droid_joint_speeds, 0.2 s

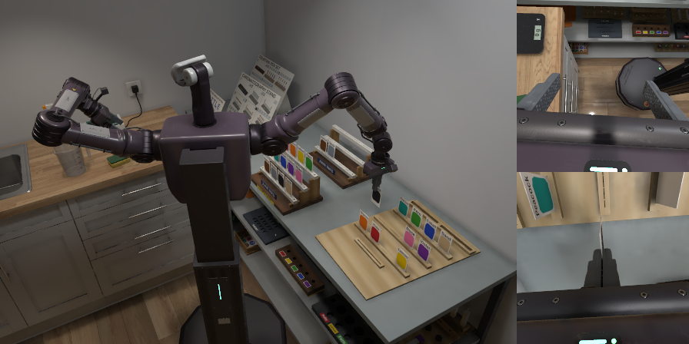R joints 20 137 -80 108 -32 29 59, 124 -631 137, 0 1 -100, -38 92 1, 0. L joints 42 131 -35 117 -54 66 50, 332 380 360, 22 -60 -77, -94 -35 0, 110. Torso joints 778. Base. Camera -1214 -172 1162, 82 0 -57, -3 -100 -5

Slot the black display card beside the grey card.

[-0.27, -0.14, 0.73, 0.04, -0.28, 0.00, 0.38, 1.00, 0.00, 0.01, 0.00, -0.01, 0.00, 0.01, -0.01, 0.00, -0.002, 0.000, 0.000, 0.00]
